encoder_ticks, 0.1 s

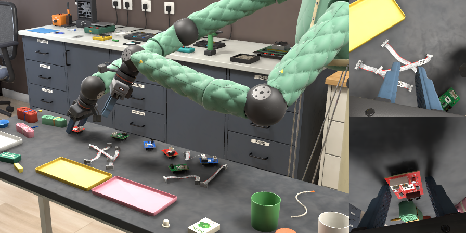R joints 62 16 -81 55 -145 74 -88, 1026 -156 819, 38 -36 -86, 69 73 0, 52. L joints 51 26 -60 92 30 -82 52, 909 81 957, 50 2 -87, -1 -100 -3, 24. Torso joints 835. Camera 942 1724 1521, -15 -93 -34, -99 16 0
2758,2232,1127,2669,395,2886,1043,52,2628,2348,1367,3092,2394,1118,2636,24,835

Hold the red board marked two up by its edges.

2759,2231,1127,2667,396,2885,1042,12,2628,2348,1367,3092,2394,1118,2636,24,835
